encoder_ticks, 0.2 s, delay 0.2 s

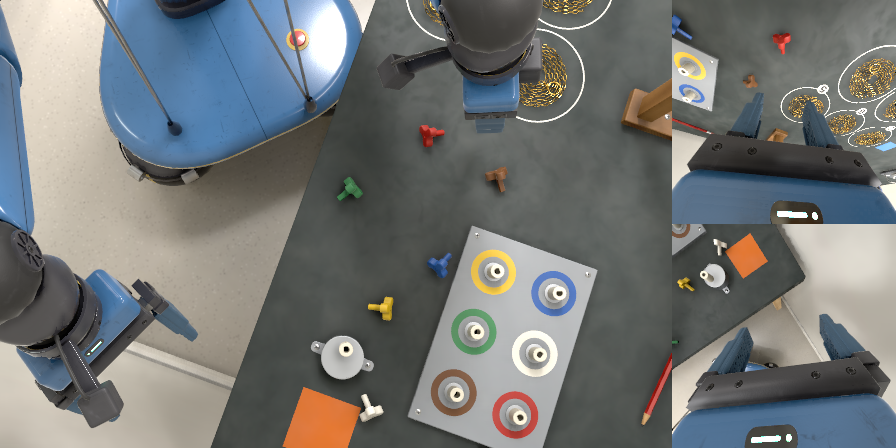R joints 3 11 107 6 -92 156, 583 -215 943, 44 8 -89, 36 -93 9, 94. L joints -5 6 111 -12 -111 64, 478 225 908, 11 19 -98, -90 44 -2, 55. Torso joints 709. Camera 606 -24 1608, -10 6 -99, 43 90 1
2077,2177,3267,2114,997,3828,94,1990,2115,3310,1907,788,2776,55,709

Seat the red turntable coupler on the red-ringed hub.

2077,2177,3266,2114,997,3828,94,1940,2122,3283,1850,779,2404,45,709
